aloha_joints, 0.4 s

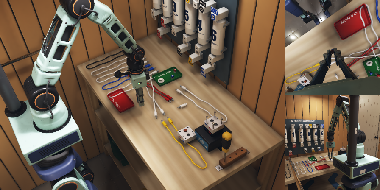R joints 4 30 5 125 -6 26 22, 421 5 934, 0 0 -100, 27 96 0, 13. Torso joints 444. Base. Camera -32 -977 2037, 31 64 -70, 86 -50 -9
[0.064, 0.519, 0.091, 2.174, -0.110, 0.453, 0.389, 0.09, 0.444, 0.000, 0.000, 0.000]

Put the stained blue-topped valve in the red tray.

[-0.095, 0.513, 0.148, 2.224, -0.165, 0.420, 0.390, 0.00, 0.444, 0.000, 0.000, 0.000]
